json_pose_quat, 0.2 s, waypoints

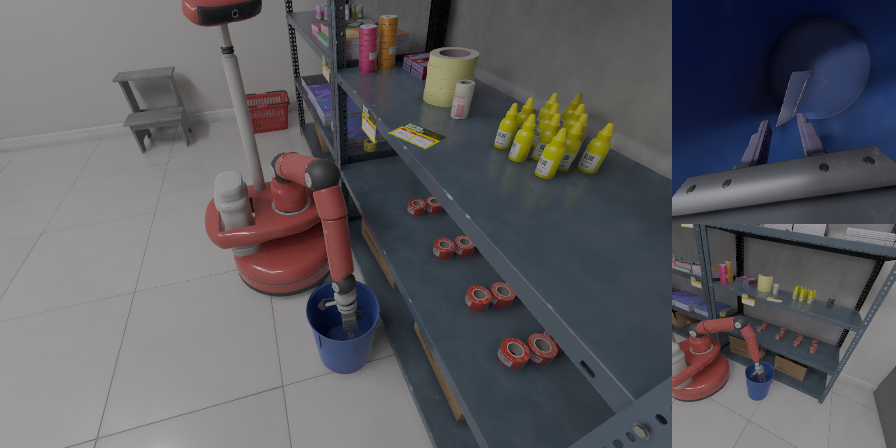R 159 -556 132, 1 -32 -95, 16 94 -31, 36. Camera -3 -1126 1172, 17 73 -66, 97 -26 -4
{"arm": {"position": [0.159, -0.556, 0.132], "rotation": [0.018, 0.080, 0.984, -0.161], "gripper": 0.036}}

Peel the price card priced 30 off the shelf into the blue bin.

{"arm": {"position": [0.161, -0.546, 0.222], "rotation": [0.020, 0.080, 0.982, -0.168]}}
